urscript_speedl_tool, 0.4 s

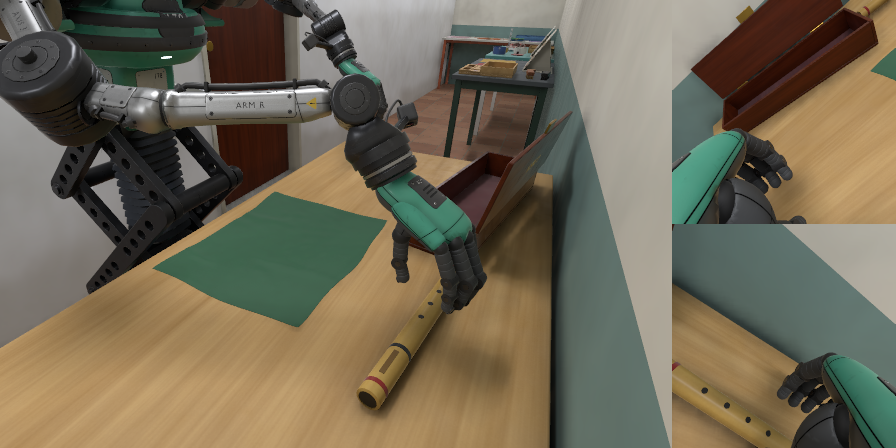R 118 283 379, 0 100 -1, 84 0 -54, 50, tips 15 14 124, 21 79 126, 4 79 125, -12 80 122, -28 82 110. L 62 233 943, -1 100 0, -85 -1 53, 36, tips 15 -22 125, 21 -73 125, 4 -73 125, -12 -73 122, -27 -75 109. Base. Camera 1134, 1 48 88, 100 -2 0

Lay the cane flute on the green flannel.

speedl(in_tool([-0.011, -0.004, 0.090, 0.00, 0.00, 0.02]), a=5) # right
rq_move(121) # right
set_thumb([0.000, 0.000, 0.000]) # right
set_index([0.000, 0.000, 0.000]) # right
set_middle([0.000, 0.000, 0.000]) # right
set_ring([0.000, 0.000, 0.000]) # right
set_little([0.000, 0.000, 0.000]) # right
speedl(in_tool([0.000, 0.000, 0.001, 0.00, 0.00, 0.00]), a=5) # left
rq_move(158) # left
set_thumb([0.000, 0.000, 0.000]) # left
set_index([0.000, 0.000, 0.000]) # left
set_middle([0.000, 0.000, 0.000]) # left
set_ring([0.000, 0.000, 0.000]) # left
set_little([0.000, 0.000, 0.000]) # left
set_base([0.000, 0.000, 0.000])
